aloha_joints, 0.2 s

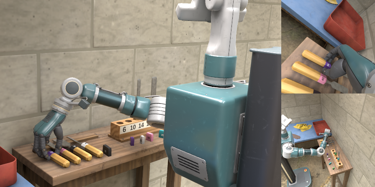R joints 69 3 -62 72 76 -80 -30, 544 172 20, 0 -10 -99, 0 99 -10, 21, tips 15 27 125, 24 63 125, 6 64 125, -10 40 66, -21 39 59. Torso joints 554. Base. Camera -448 724 502, 71 -67 -24, -68 -74 5
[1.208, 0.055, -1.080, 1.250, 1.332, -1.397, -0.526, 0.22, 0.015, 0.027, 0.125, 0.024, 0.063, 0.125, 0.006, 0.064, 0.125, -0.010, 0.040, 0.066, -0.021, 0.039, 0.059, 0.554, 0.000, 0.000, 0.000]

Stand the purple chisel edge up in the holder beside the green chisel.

[1.218, 0.061, -1.098, 1.251, 1.347, -1.385, -0.523, 0.05, 0.017, 0.048, 0.118, 0.022, 0.052, 0.122, 0.005, 0.055, 0.121, -0.010, 0.040, 0.063, -0.020, 0.039, 0.056, 0.555, 0.000, 0.000, 0.000]
